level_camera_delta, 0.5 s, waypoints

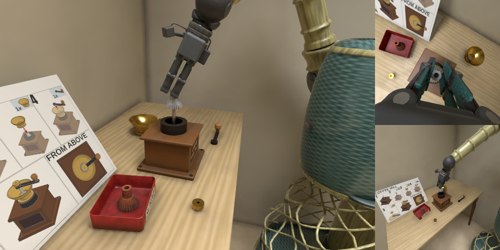R -38 152 623, -42 91 1, 5 1 100, 21. Camera 388, 1 39 92, 100 -3 0

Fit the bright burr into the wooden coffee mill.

R499550500500500500491
